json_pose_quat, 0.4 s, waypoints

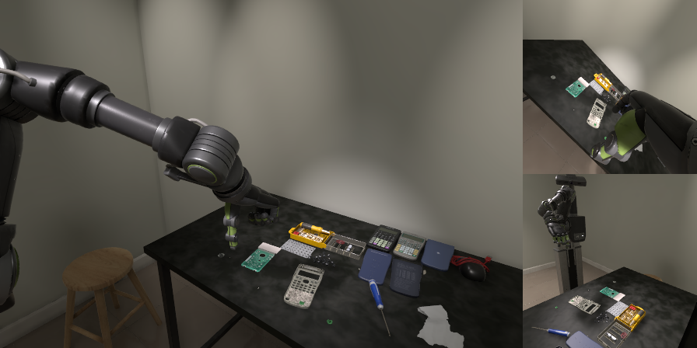R 443 -314 261, 0 0 -100, 100 7 0, 46, tips 16 6 113, 18 86 104, 6 50 71, -12 46 64, -26 44 58. Camera 58 -644 567, 74 57 -35, 61 -79 0
{"arm": {"position": [0.443, -0.314, 0.261], "rotation": [0.002, -0.682, -0.731, 0.001], "gripper": 0.046, "thumb": [0.016, 0.006, 0.113], "index": [0.018, 0.086, 0.104], "middle": [0.006, 0.050, 0.071], "ring": [-0.012, 0.046, 0.064], "little": [-0.026, 0.044, 0.058]}}

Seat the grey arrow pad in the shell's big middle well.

{"arm": {"position": [0.487, -0.247, 0.194], "rotation": [0.004, -0.571, -0.821, 0.005], "gripper": 0.022, "thumb": [0.018, 0.024, 0.097], "index": [0.020, 0.070, 0.097], "ring": [-0.012, 0.046, 0.065], "little": [-0.025, 0.044, 0.058]}}
